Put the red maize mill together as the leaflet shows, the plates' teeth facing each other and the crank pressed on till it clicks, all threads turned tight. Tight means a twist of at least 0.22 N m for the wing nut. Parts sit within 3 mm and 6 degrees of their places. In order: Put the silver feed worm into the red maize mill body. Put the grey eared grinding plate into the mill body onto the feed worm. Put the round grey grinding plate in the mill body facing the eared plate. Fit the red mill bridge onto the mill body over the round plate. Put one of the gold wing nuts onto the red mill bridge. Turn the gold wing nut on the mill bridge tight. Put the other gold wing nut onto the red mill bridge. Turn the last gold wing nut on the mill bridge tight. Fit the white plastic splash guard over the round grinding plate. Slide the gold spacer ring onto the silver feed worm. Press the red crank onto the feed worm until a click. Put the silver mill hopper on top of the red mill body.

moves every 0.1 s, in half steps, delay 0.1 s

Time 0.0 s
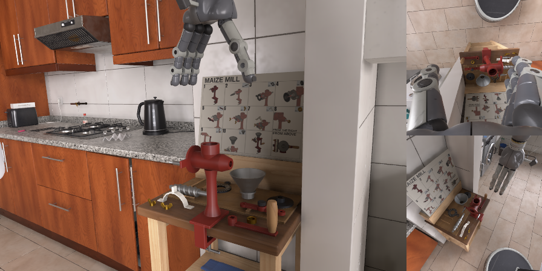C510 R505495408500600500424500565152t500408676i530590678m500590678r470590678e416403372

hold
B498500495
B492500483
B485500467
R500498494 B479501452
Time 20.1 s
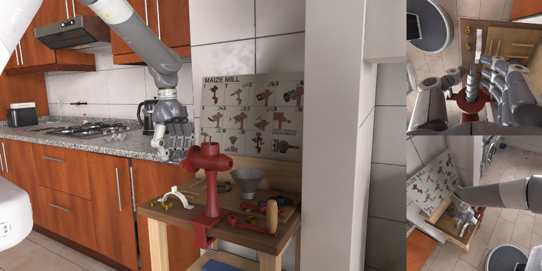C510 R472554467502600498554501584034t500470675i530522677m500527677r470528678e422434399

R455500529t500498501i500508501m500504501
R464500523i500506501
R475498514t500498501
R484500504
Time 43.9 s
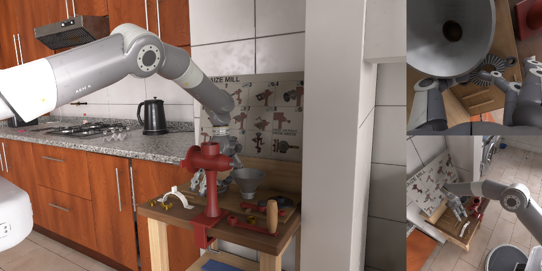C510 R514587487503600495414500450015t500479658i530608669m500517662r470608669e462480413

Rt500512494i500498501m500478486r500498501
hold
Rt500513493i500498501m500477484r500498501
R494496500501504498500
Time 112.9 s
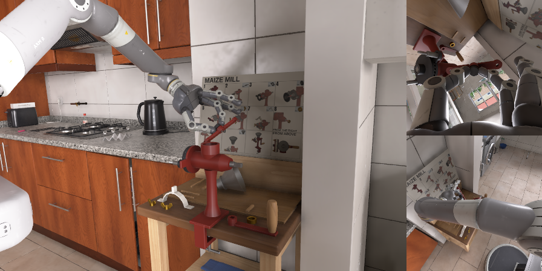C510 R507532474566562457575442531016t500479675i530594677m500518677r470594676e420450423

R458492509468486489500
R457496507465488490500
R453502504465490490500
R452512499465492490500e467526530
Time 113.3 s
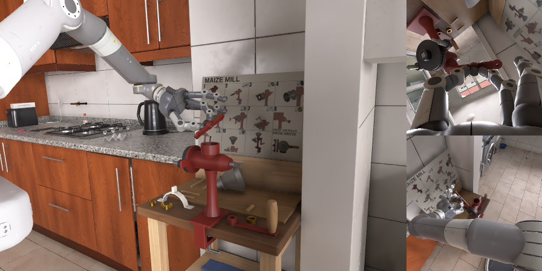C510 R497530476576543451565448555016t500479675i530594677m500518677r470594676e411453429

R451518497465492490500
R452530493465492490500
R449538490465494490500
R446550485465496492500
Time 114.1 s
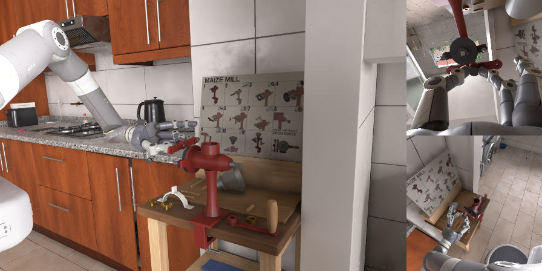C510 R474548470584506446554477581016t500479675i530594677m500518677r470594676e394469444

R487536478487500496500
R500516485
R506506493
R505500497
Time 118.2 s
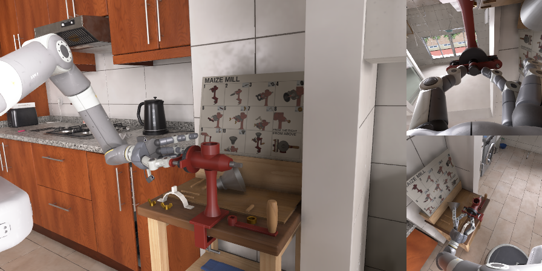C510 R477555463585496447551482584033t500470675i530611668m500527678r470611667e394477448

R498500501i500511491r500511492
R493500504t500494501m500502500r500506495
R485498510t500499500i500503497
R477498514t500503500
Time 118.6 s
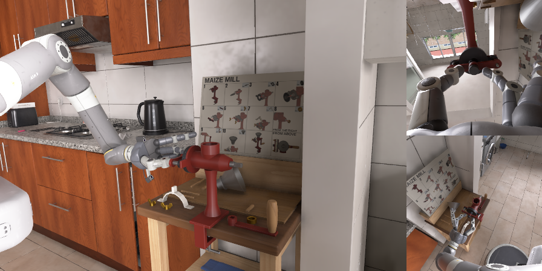C510 R476555464585496447551482584041t500464676i530623658m500529678r470623658e393477448

R470500519r500502498
R470502519
R480500511
Rr500503497
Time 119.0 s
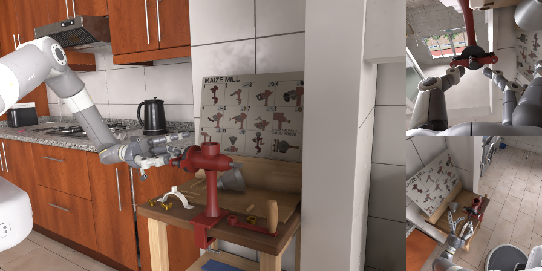C510 R470555467585496447551482584039t500467676i530624657m500529678r470622659e389479449

hold
R502500501
R499500502499500502500t500497500m500504500
R499502502495502509500
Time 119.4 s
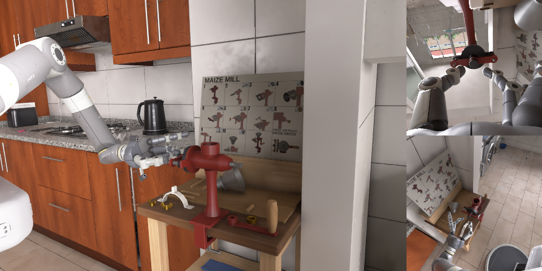C510 R469555468585496447551482584038t500468676i530624657m500529678r470622659e389479449

R499504504491504518500
R498504506487506525500
R498504508485506531500
R500506506485506533500
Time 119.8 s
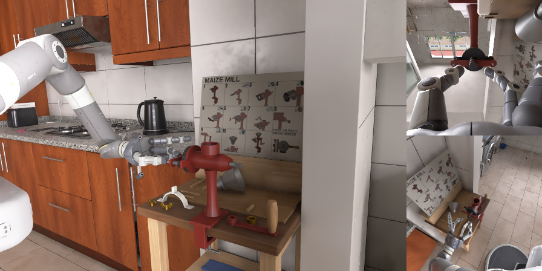C510 R469556469583505444556497583045t500465676i530624657m500533678r470622659e390477448

R500506508485506533500
R497504510487504532500e525486492
R497504510487502532500
R500504508487502534500
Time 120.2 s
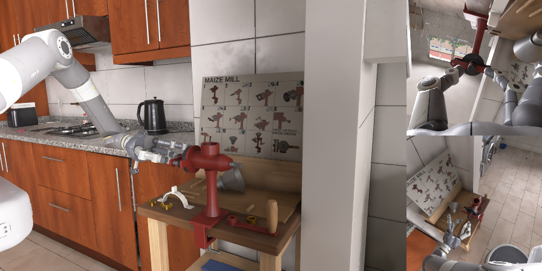C510 R468558471578518440556521580045t500465676i530624657m500533678r470622659e395474446

R499502510487502534500
R499502512488500534500
R499502510488498534500
R500502508488498534500
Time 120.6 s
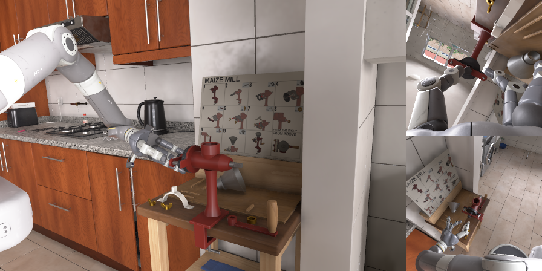C510 R468559473571532437548543576045t500465676i530624657m500533678r470622659e399472445

R500502508488498534500
R499502510490496535500
R499504510492496535500
R499504510492494535500
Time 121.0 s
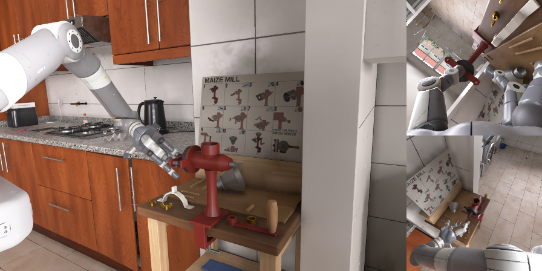C510 R467560475563544436532561573045t500465676i530624657m500533678r470622659e404470443

R500504508492494535500
R500504508493492533500
R500504506493492533500
R500506508494492536500
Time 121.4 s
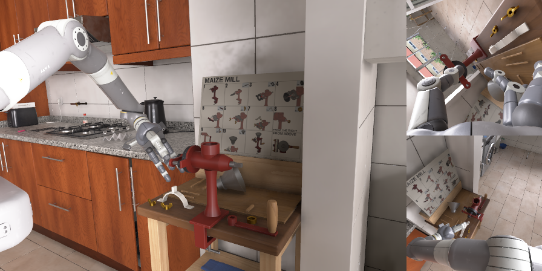C510 R467561477553556436510571570045t500465676i530624657m500533678r470622659e409469441

R500506506497490534500
R501506504497488534500
R501506502497488534500
R502510501499488535500e537496485
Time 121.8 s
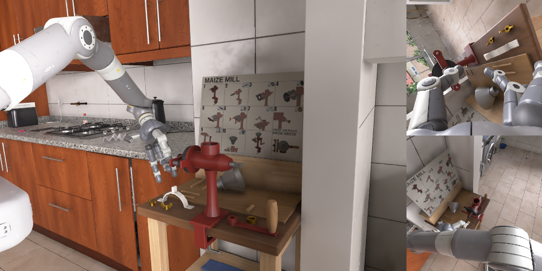C510 R467563478542566438484573567045t500465676i530624657m500533678r470622659e415468439

R502510501499488533500e537496485
R501510498499488533500
R501512498501486534500
R501514496501486534500
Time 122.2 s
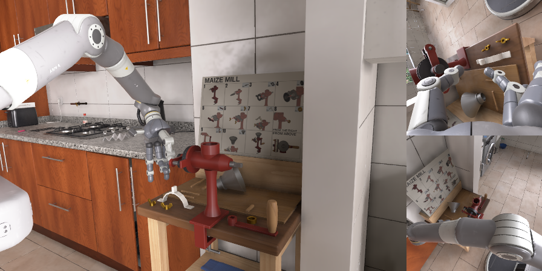C510 R466565478529575440460566563045t500465676i530624657m500533678r470622659e422467436

R502516492504486532500
R502518492504484532500
R503516490504484532500
R501518488505484533500
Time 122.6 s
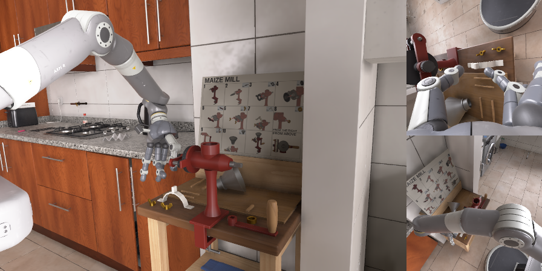C510 R466569477517582445437552558045t500465676i530624657m500533678r470622659e429466432

R502520486508482531500
R504522485508482531500
R504522485508484529500
R503524482510482530500
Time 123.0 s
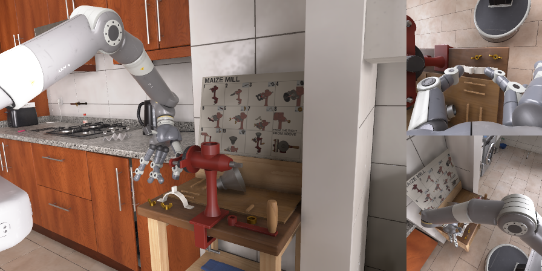C510 R467573475505586450421534551045t500465676i530624657m500533678r470622659e437466427

R502526478510482530500
R504528476511482528500
R504528478513482528500
R501528480510486524500
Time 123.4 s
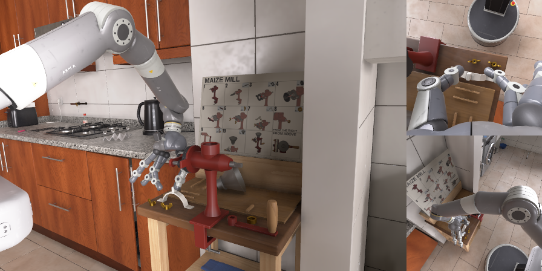C510 R467580470490590457408509539045t500465676i530624657m500533678r470622659e445466421

R501526482508490517500
R497520487506494510500
R500510492
hold
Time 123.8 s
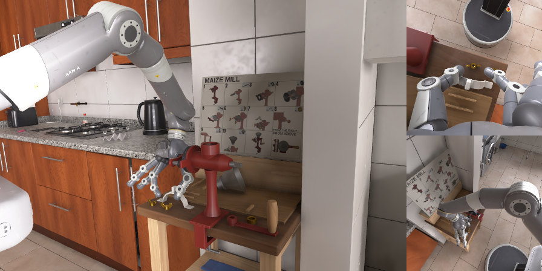C510 R467585466483590461405497532045t500465676i530624657m500533678r470622659e451467417

R500502500
hold
hold
R498502493498500501500
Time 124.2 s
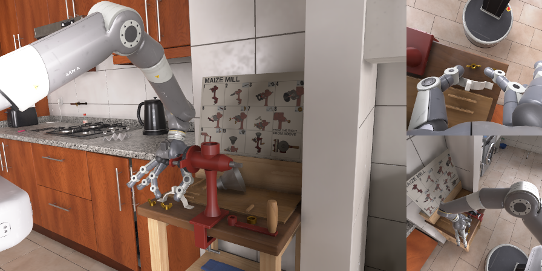C510 R467586466483591461405497532045t500465676i530624657m500533678r470622659e451467416

R495508488495500503500
R494514484493500502500
R496516484493500502500
R495516488
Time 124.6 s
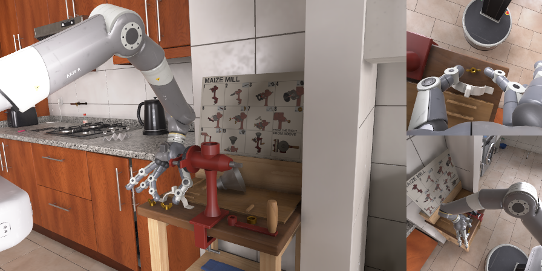C510 R466588464482589457406496533045t500465676i530624657m500533678r470622659e451468417

R496516493
R499512496502500499500
R502508501505500497500
R501502504507500498500
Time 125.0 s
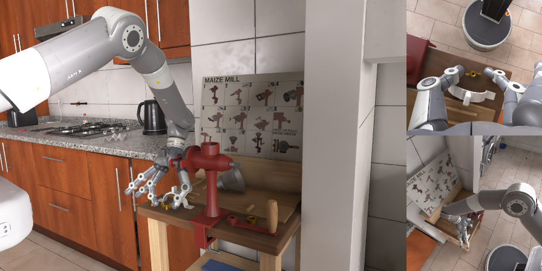C510 R465591462482589458406497533045t500465676i530624657m500533678r470622659e452470417

R502500507507500498500
R502500507
R501500504502500499500
hold
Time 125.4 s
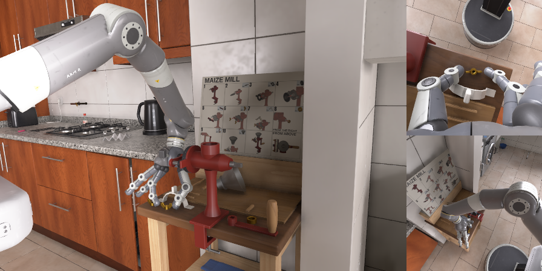C510 R466591464483590461406497533045t500465676i530624657m500533678r470622659e452468416

R500500500502500501500
hold
Rt500505500m500495500r500503498
hold
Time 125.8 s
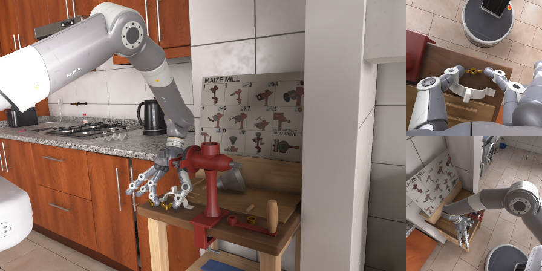C510 R466591464483591462406496533045t500465676i530624657m500533678r470622659e452468416

Rt500505500
Rt500505500m500495500
Rt500509497i500498502m500487496r500498502
Rt500516494i500496504m500475491r500493506
Rt500520493i500493506m500470488
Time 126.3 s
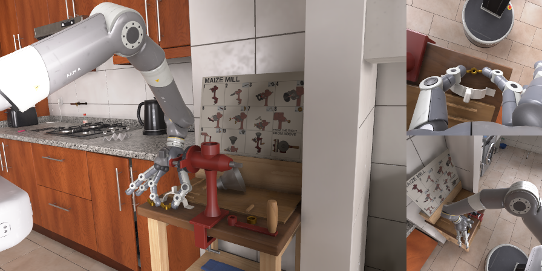C510 R466591464483591462406496533035t500470676i530624657m500528678r470624657e452468416

Rt500514495i500492506m500478492r500492506
Rt500509497i500492506m500484495r500492506
Ri500492506r500492506
Ri500492505r500492505
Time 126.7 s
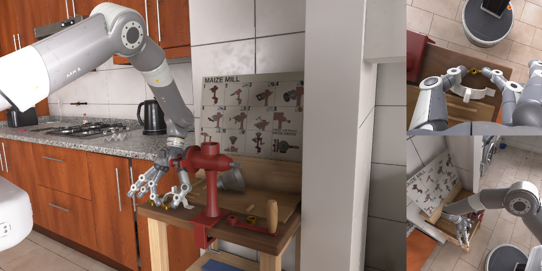C510 R466591464483591462406496533033t500471675i530616664m500527678r470615664e452468416

Ri500492505r500492505
Ri500492505r500492505
R500496500i500492505r500492505
R501490502i500492504r500492505
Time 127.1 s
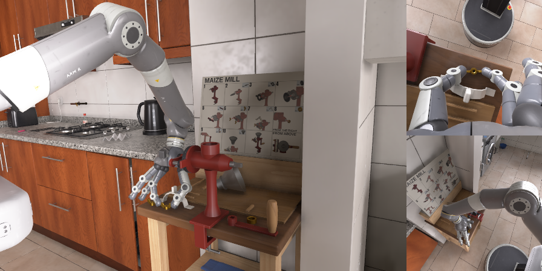C510 R466591464483591462406496533033t500470675i530607670m500527678r470606671e452468416

R503482505i500491504r500494503
R502476509499502498500i500493504
R499474512498506493500
R493476510497510487500r500498500
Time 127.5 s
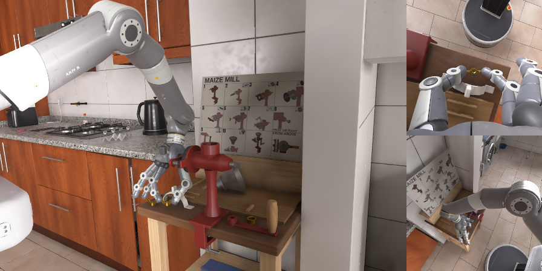C510 R466588465484591462406497533033t500470675i530597675m500527678r470598675e451467416

R486478506497514481500
R481480503496520476500t500513496i500499500m500480493r500498501e470474504
R477482502495522472500t500515495m500476491e467474505
R477482502495524472500t500518494m500473489e462474508
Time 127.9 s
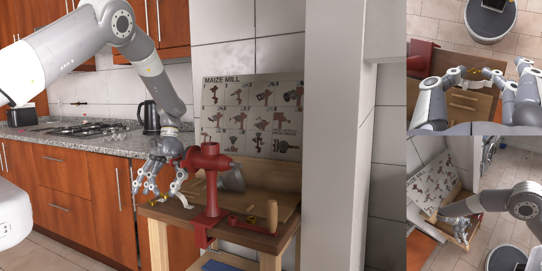C510 R464583466492592461411511543033t500471675i530595677m500527678r470596676e445462417

R479484500497524472500t500520493m500470487
R482484499500522471500t500522492m500466485
R484484500500522471500t500524491m500464484
R485484500502522471500t500525491m500463484
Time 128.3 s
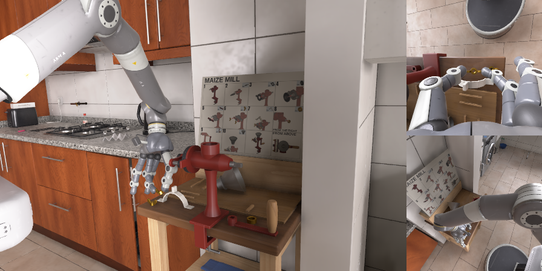C510 R459579467505591459425530558032t500471675i530594676m500526677r470595676e437456418

R488484499502522469500
R488484497504522470500
R490486497504522470500
R493486496504522472500t500523491m500465484
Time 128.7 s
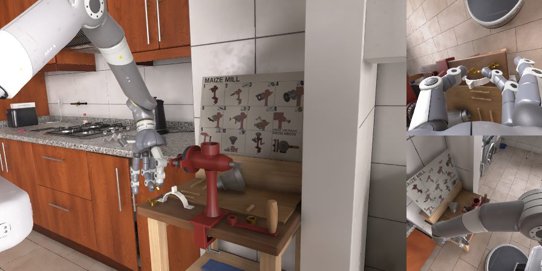C510 R457576466519589459445544571032t500471675i530594676m500526677r470595676e428451420

R493486496506522471500
R493486494508522471500t500523492m500466485
R493488496510520472500
R497488495510520472500
